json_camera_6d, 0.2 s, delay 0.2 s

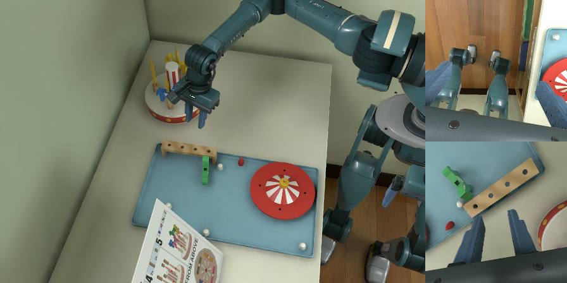R -48 -59 1176, -9 67 73, -84 -45 31, 31. L 425 146 885, 1 58 82, -91 -33 24, 110. Base. Camera 1870, -1 -58 -82
{"right": {"position": [-0.048, -0.059, 1.176], "rotation": [-0.536, 0.589, -0.604, -0.839, -0.448, 0.308], "gripper": 0.031}, "left": {"position": [0.425, 0.146, 0.885], "rotation": [-0.405, 0.748, -0.526, -0.914, -0.327, 0.239], "gripper": 0.110}, "base": [0.000, 0.000, 0.000]}

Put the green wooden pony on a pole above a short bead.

{"right": {"position": [-0.019, 0.007, 1.162], "rotation": [-0.076, 0.663, -0.744, -0.997, -0.065, 0.044], "gripper": 0.034}, "left": {"position": [0.425, 0.146, 0.885], "rotation": [-0.405, 0.748, -0.526, -0.914, -0.327, 0.239], "gripper": 0.110}, "base": [0.000, 0.000, 0.000]}
